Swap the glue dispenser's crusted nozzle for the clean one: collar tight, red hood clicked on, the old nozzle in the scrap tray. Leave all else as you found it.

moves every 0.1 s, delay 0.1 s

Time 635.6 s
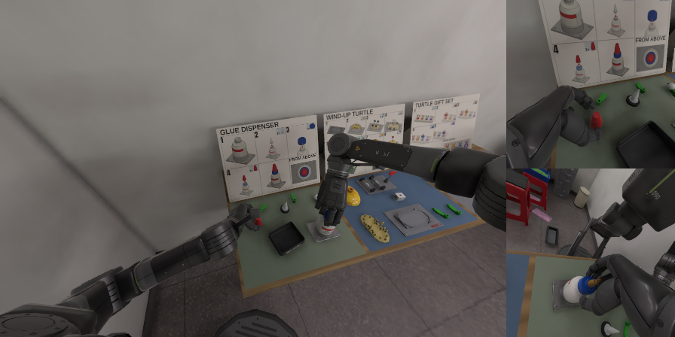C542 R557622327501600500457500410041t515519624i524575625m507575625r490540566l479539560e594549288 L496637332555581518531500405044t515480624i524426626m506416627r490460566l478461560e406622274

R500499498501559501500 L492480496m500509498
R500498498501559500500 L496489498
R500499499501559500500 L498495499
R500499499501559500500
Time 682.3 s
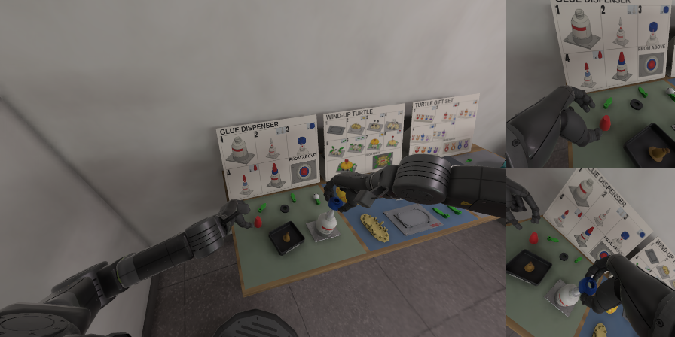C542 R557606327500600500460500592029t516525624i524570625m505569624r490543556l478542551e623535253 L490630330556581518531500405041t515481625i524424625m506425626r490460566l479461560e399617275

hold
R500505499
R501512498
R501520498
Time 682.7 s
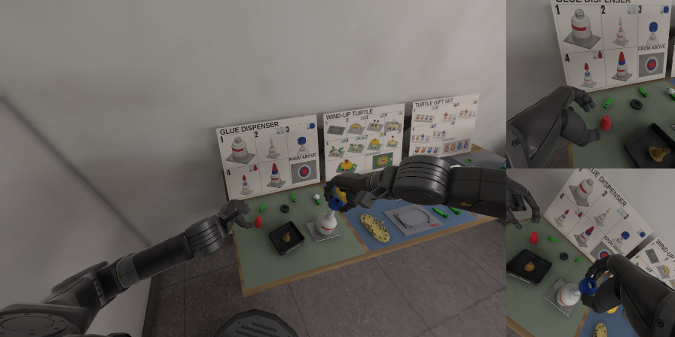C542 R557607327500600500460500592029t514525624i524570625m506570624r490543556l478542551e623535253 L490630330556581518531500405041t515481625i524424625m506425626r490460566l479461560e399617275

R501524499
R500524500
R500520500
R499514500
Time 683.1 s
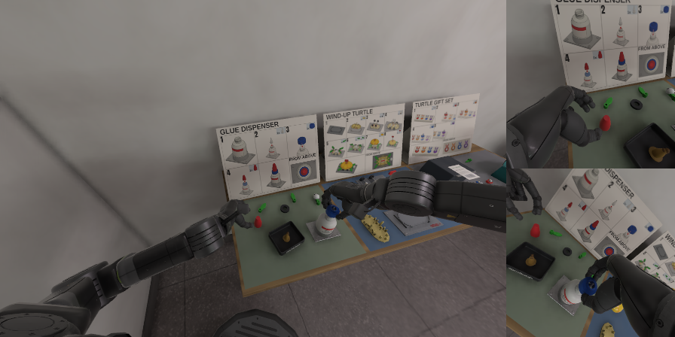C542 R558616326500600500460500592029t514525624i524570625m506570624r490543556l478542551e623540255 L490630330556581518531500405041t515481625i524424625m506425626r490460566l479461560e399617275

R499510499500503500500
R499506499499519500500e500519505
R499502499499537499500e496523513
R500502500500552500500
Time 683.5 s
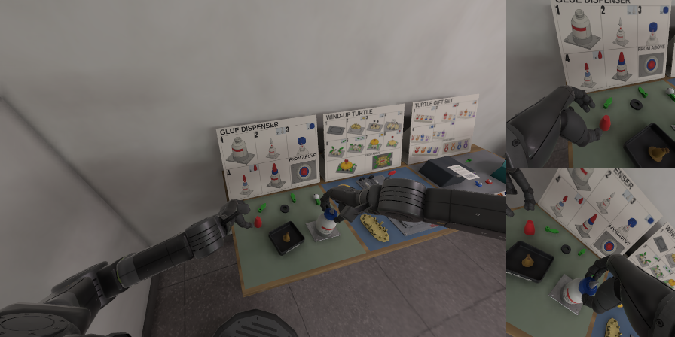C542 R558620327500600499474500597029t513526624i524570625m506570624r490543556l478542551e623544257 L490630330556581518531500405041t515481625i524424625m506425626r490460566l479461560e399618276

R499502500500558500500
R499502500500562500500t505529490m500486496
R499502500500562499500e463507548
R500502500500562499500
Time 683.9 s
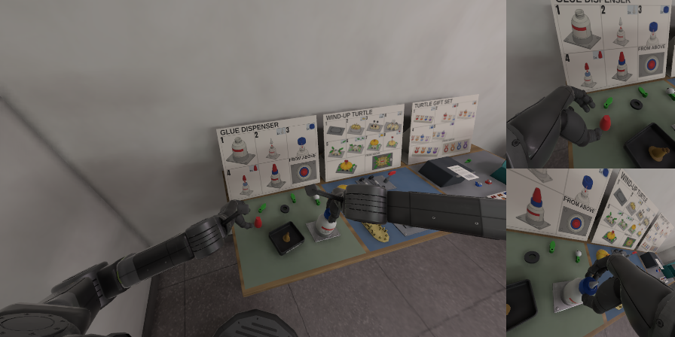C542 R557620327499600500549500587029t513526624i524570625m506570624r490543556l478542551e616551269 L490631330556581518531500405041t515481625i524424625m506425626r490460566l479461560e399618275

R499502500499562499500e457499541
R499502500499562500500e453484537
R500502500499562500500e453471531
R500502499499562500500e456470524
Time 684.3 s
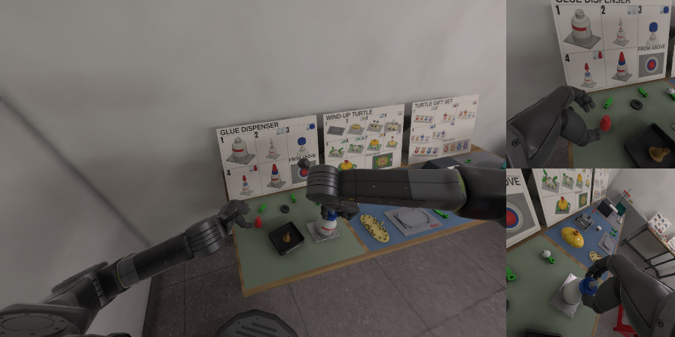C542 R557620327499600501597500523029t513526624i524570625m506570625r490543556l478542551e601550285 L490631330556581518531500405041t515481625i524424625m506425626r490460566l479461560e399617275

R500502500499563500500e464483518
R500502500499563500500t506528490m500487495e473494513
R500502500499563500500
R500502500500562501500
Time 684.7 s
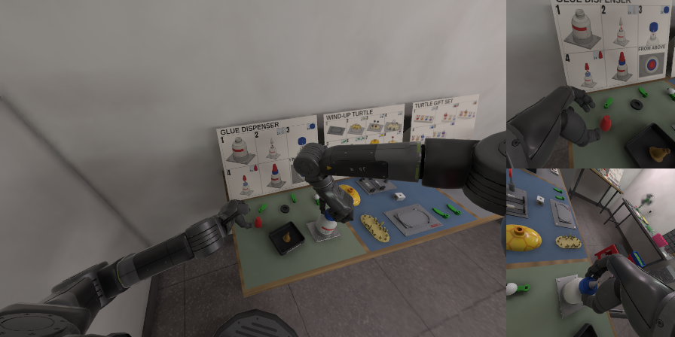C542 R558620327501600500582500443029t514526624i524570625m506570624r490543556l478542551e587542292 L490631330556581518531500405041t515481625i524424625m506425626r490460566l479461560e400618275

R500502500500562501500e505514500
R501502500500563501500t504529489i498484495
R501502500500562501500
R501502499500562501500
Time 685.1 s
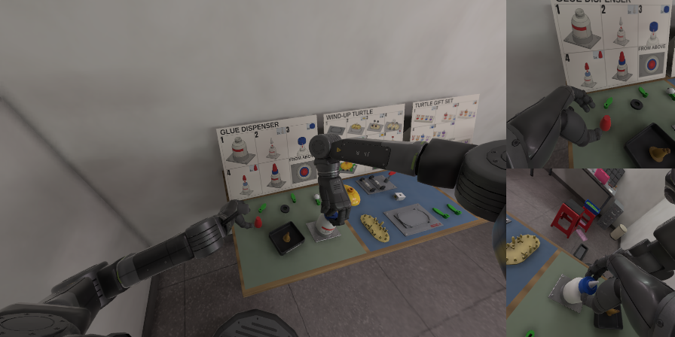C542 R558620327501600500513500401029t516526624i525570625m506570624r490543556l478542551e588546292 L490631330556581518531500405041t515481625i524424625m506425626r490460566l479461560e400617275

R501502499500563501500
R501501499500563501500
R501501499500562501500
R501501499500562501500
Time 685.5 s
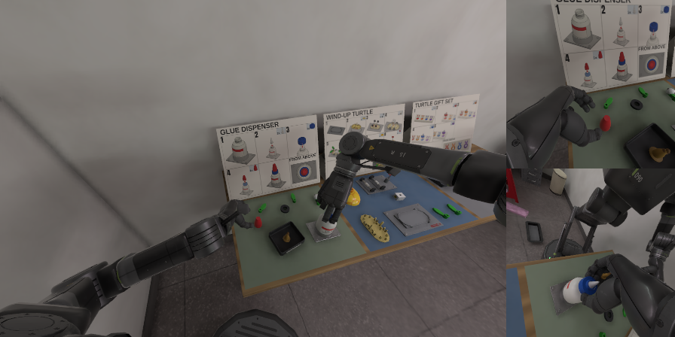C542 R558620327501600500435500424029t516525624i525570625m506569624r490543556l478542551e600549285 L490631330556581518531500405041t515481625i524424625m506425626r490460566l479461560e399617275

R501501499500563501500
R501501498501562501500
R500501498501562500500t503528490i497485496m500488496
R500501498500548501500t501514497i499493499m500494499
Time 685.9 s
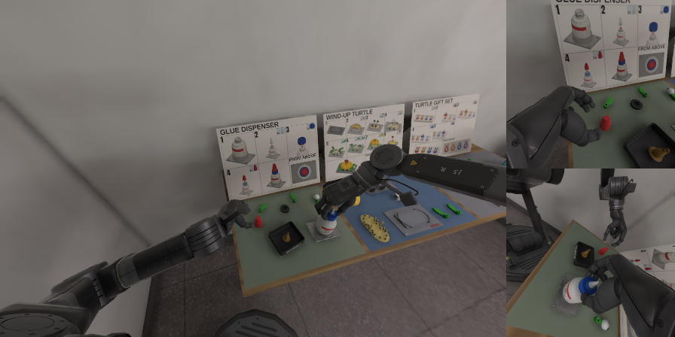C542 R558620327501600500400501497029t516526624i525570625m506569624r490543556l478542551e615547270 L490630330556581518531500405041t515481625i524424625m506425626r490460566l479461560e399617275

R499501499500526502500t500499500i501500500m500499500
Ri500501500m500501500
Rt501499500i500502500m500502500
Rt501499500i500503500m500502500
